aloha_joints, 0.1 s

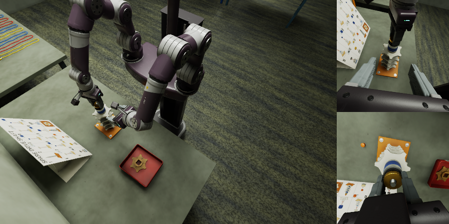R joints -4 12 34 106 0 29 165, 390 -164 262, 0 0 -100, -32 95 0, 37. L joints -1 -1 66 81 -112 -62 -139, 395 1 334, -2 -82 -57, -100 2 0, 72. Torso joints 804. Base. Camera 585 408 1001, -45 -27 -85, -57 82 4
[-0.016, -0.023, 1.145, 1.407, -1.956, -1.089, -2.435, 0.76, -0.073, 0.211, 0.591, 1.843, 0.000, 0.498, 2.884, 0.39, 0.804, 0.000, 0.000, 0.000]

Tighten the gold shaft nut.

[-0.017, -0.023, 1.144, 1.406, -1.956, -1.089, -2.433, 0.76, -0.073, 0.219, 0.596, 1.841, -0.002, 0.491, 2.881, 0.29, 0.803, 0.000, 0.000, 0.000]
